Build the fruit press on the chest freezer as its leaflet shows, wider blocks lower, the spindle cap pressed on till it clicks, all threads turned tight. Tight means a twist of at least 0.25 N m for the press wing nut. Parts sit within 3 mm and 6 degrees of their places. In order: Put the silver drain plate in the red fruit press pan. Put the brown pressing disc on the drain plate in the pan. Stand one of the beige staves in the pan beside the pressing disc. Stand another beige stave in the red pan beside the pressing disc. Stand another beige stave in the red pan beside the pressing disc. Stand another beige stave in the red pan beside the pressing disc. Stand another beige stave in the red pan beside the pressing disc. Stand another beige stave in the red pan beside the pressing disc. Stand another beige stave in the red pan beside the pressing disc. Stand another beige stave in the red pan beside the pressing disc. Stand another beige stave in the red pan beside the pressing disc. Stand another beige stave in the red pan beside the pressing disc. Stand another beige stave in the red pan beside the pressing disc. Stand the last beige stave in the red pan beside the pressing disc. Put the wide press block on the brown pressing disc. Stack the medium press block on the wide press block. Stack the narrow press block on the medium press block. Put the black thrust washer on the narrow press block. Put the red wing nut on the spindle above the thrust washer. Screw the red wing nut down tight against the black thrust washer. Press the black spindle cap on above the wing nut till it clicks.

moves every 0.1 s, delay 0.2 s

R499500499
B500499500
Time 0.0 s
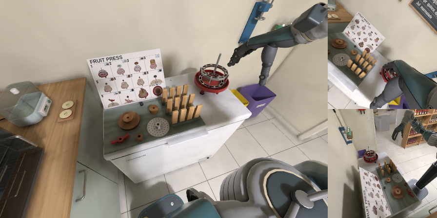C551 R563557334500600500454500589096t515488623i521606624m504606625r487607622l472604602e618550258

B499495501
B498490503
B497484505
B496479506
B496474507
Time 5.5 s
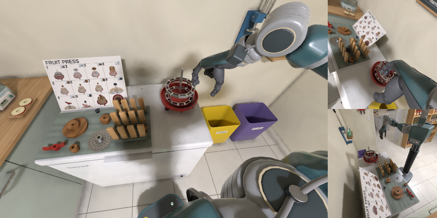C551 R527573331496600496432500573057t515510624i524582626m507582625r490540566l479539559e614550278

R437528495497476504500t500503500i500498500m500498500r500500499l499500500
R437528494496475503500t500498500i500502500m501500500l500500501
R438528495496475503500m500503500e459517553
R438529495496474502500i500502500
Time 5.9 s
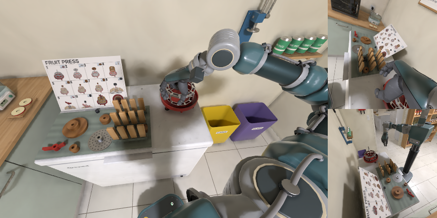C551 R500585328495599489411501545047t515517624i524579625m506579625r491540565l478539559e602556302

R438528495496474502500
R438529494495475501500
R438529494495476501500
R439530494496476500500
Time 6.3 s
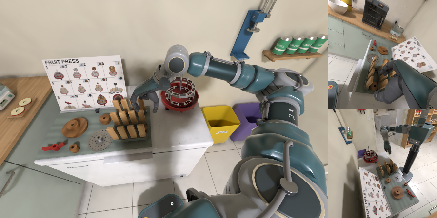C551 R474597326499598479400500509053t515513624i524581625m506581625r491540565l479539560e578565322

R439530494496477500500e430521521
R439530494497479500500e428518514
R440531494498481500500e426516507
R441533493498483499500
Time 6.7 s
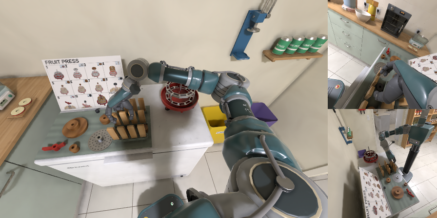C551 R448610324507596474403500474053t515513624i524581625m506581625r491540565l479539560e548574332

R442534494498486499500
R446535495499491500500
R454534496500496500500
R471530497501499500500
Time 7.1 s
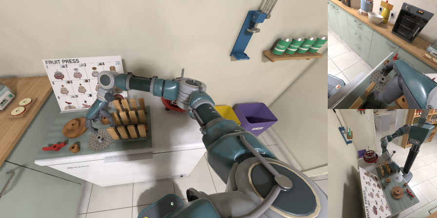C551 R424625321514595472411499454053t515513624i524581625m506581625r491540565l479539560e517581329

R486522498
R496512500
hold
hold
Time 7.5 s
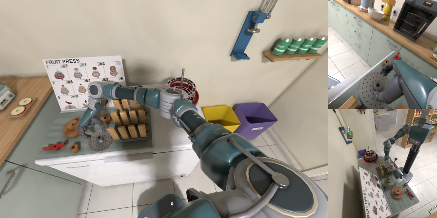C551 R416635320514595472412500453053t515513624i524581625m506581625r491540565l479539560e507585325

hold
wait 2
R500499498
hold
R500499498
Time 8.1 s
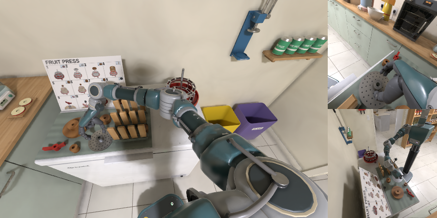C551 R416635321514595472411499454053t515513624i524581625m506581625r491540565l479539560e507585325

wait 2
R500509498t500504500i500497500m500497500
R501518498499499500500t500506500i500495500m500495500
R501521498i500495500e496507495
R500517498t500504500i500495500m500496500
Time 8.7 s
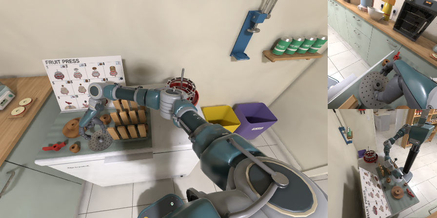C551 R416638320514595472411499454050t515515624i524579625m506580625r491540565l479539560e507587324

R500510499t500504500i500495500m500496500
Ri500495500m500496500
Rt500504500i500495500m500496500
Rt500504500i500495500m500496500
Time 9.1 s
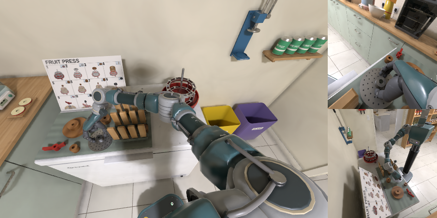C551 R416644320514595471412499453038t515520624i524573625m506574625r491540565l479539560e506588323

Rt500504500i500495500m500496500
Rt500504500i500499500m500496500
Rt499504500m500496501
R500500499t499504500m500496500
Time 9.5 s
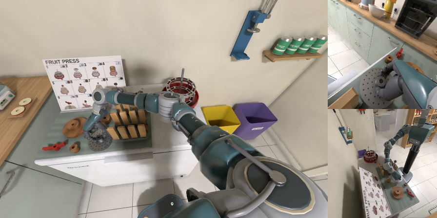C551 R416644320514595471412499453029t516525624i524568626m506570625r491540565l479539560e506588323

Rt500501500i500498500m500499500
Rt501508498i499494499m500496498l500500499
Rt501516495i499490497m500492496r500500497l500500497
Rt502521493i499488496m499489495
R500492499t501513496i499492498m499493498l501500497
R499477498r499500497l501501498
